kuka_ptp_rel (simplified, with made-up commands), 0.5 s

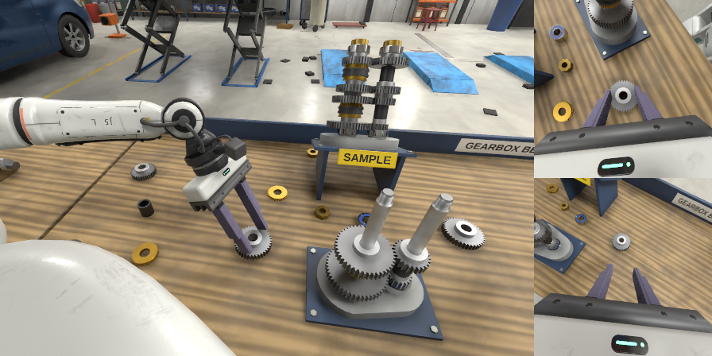R joints 95 49 -86 88 -78 65 -17, 593 -175 146, 33 45 -83, 81 -58 0, 47. L joints 82 88 -90 122 -74 65 -48, 363 284 32, 10 -44 -89, -97 -23 0, 54. Torso joints 316. Base. Head 40 40. Camera 135 55 454, 58 49 -65, 65 -76 0

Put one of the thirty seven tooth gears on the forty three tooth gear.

L: PTP_REL {A1 -0.03, A2 -0.04, A3 -0.03, A4 -0.05, A5 0.04, A6 -0.05, A7 -0.05}
L: GRIP(27.6)
